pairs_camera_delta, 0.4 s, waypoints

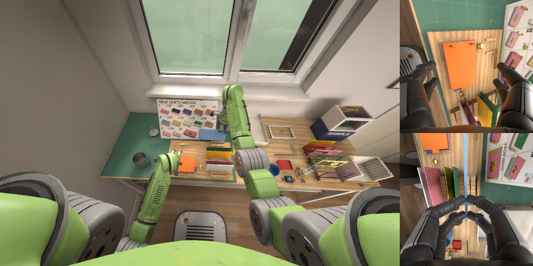R 133 -17 791, -6 62 78, 6 -78 63, 0, tips 18 -7 145, 18 7 145, -18 7 145, -18 -7 145. L -142 173 795, -2 19 98, 15 -97 19, 115, tips 18 65 147, 18 -65 146, -18 -65 147, -18 65 146. Base. Head 2 55. Camera 882, 0 -58 -82

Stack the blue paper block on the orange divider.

R: position x=-64 y=+40 z=-27 rotation rx=-10.4 ry=-5.2 rz=+5.9 thumb thumb_x=+0 thumb_y=+27 thumb_z=-18 index index_x=+0 index_y=-39 index_z=-29 middle middle_x=+0 middle_y=-40 middle_z=-30 ring ring_x=+0 ring_y=+39 ring_z=-29 | L: position x=+16 y=-25 z=-39 rotation rx=+17.7 ry=+1.0 rz=+4.7 grip=+1 thumb thumb_x=+0 thumb_y=+0 thumb_z=+0 index index_x=+0 index_y=+0 index_z=+0 middle middle_x=+0 middle_y=+0 middle_z=+0 ring ring_x=+0 ring_y=+0 ring_z=+0 | base forward=+0 left=+0 turn_left=+0.0
